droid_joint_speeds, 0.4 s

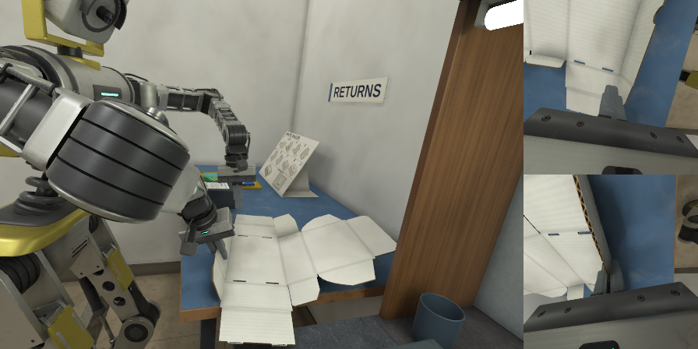R joints 81 35 -115 122 -141 53 15, 372 -44 822, 34 33 -88, -94 4 -35, 3. L joints 92 44 -109 115 79 -67 -18, 407 142 879, 12 -8 -99, -99 3 -12, 0. Torso joints 413. Base. Camera 390 -602 1174, 10 96 -25, 99 -8 10

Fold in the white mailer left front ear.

[0.00, 0.00, 0.00, 0.00, -0.01, 0.00, 0.00, 1.00, -0.17, 0.15, -0.15, 0.17, -0.14, -0.05, 0.07, 1.00, 0.002, 0.000, 0.000, 0.000]
